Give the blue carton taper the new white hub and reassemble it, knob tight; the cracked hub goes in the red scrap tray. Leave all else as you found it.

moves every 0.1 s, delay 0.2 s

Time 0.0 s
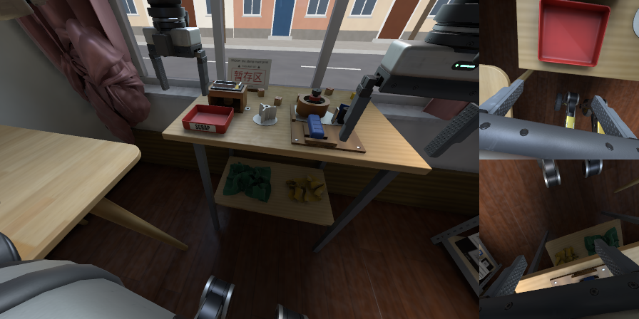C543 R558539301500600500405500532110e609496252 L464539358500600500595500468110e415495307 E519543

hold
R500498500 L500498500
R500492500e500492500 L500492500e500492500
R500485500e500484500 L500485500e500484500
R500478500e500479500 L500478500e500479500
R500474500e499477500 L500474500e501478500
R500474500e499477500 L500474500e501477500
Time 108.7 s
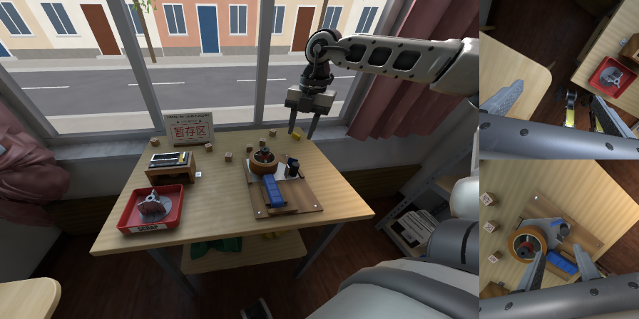C540 R545562355500600500585500447045e599513308 L385540297500600500591500543110e385497226 E475540

hold
hold
hold
hold
hold
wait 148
done
